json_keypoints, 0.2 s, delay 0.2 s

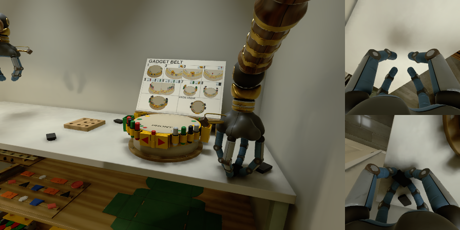R 398 -659 19, 0 0 -100, 90 -43 0, 48, tips 0 -34 178, 21 0 178, 0 34 178, -25 0 178. L 641 517 216, 0 0 -100, 0 -100 0, 50, tips 0 35 179, 34 0 178, 0 -35 179, -35 0 179. Base. Camera -138 -578 303, 95 21 -25, 23 -97 4
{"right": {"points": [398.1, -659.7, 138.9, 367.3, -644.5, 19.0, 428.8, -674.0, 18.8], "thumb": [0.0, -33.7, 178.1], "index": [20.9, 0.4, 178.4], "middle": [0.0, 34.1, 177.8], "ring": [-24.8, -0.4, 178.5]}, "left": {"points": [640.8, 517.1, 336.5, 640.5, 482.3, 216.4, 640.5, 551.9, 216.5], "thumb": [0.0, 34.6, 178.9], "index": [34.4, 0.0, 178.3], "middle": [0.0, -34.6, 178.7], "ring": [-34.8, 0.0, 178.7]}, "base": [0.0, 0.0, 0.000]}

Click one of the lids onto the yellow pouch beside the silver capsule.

{"right": {"points": [408.2, -651.1, 176.4, 384.5, -640.0, 56.3, 433.5, -661.3, 56.5], "thumb": [0.0, -20.2, 172.1], "index": [0.3, 0.3, 166.2], "middle": [0.0, 14.5, 169.2], "ring": [-4.2, -0.5, 167.1]}, "left": {"points": [640.5, 517.4, 336.5, 640.3, 482.4, 216.5, 640.3, 552.3, 216.5], "index": [34.7, 0.0, 178.5], "middle": [0.0, -34.9, 178.4], "ring": [-35.1, 0.0, 178.5]}, "base": [0.0, -0.1, 0.000]}
